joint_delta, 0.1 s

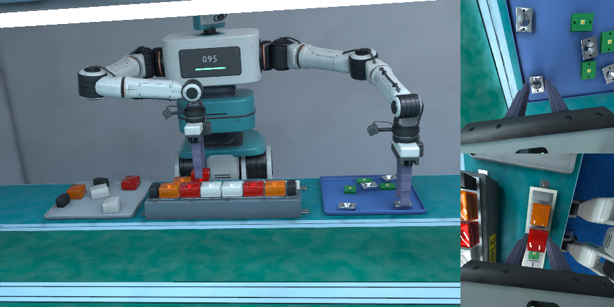R joints 89 22 -98 115 -94 83 7, 346 -39 67, 0 0 -100, -100 6 0, 45. L joints 87 55 -102 49 98 -77 -100, 533 540 35, 0 0 -100, -100 5 0, 41. Torso joints 296. Base. Camera 1877 176 659, -94 -7 -33, -5 100 -7

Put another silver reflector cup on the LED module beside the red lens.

R485498487496479488501490 L482492504486502514493500 B500500500
